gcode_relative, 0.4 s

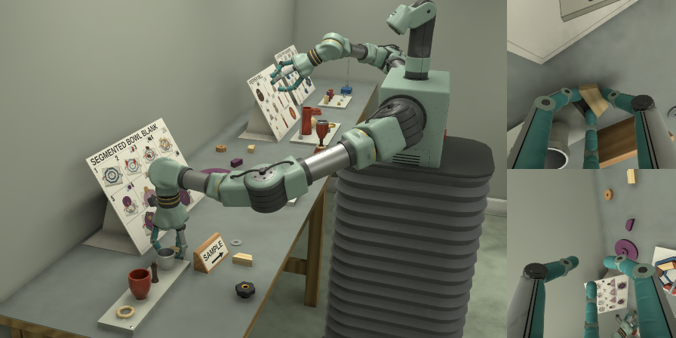R 524 -351 340, 81 11 -58, -50 65 -57, 44, tips 0 -30 147, 26 15 147, -26 15 146. L 586 384 23, 0 -10 -99, -1 -99 10, 33, tips 0 26 147, 20 -13 147, -20 -13 147. Base. Camera -27 1539 778, 30 -88 -37, -95 -32 1

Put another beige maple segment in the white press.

T1 G91 G1 X0.0 Y0.0 Z0.0 A0.0 B0.0 C0.0 S44.5
T2 G91 G1 X-0.2 Y0.1 Z-0.5 A0.0 B0.0 C0.0 S12.3
T2 M100 (thumb) 0.0 1.2 -0.7
T2 M100 (index) -5.1 2.4 0.0
T2 M100 (middle) 5.0 3.4 0.0
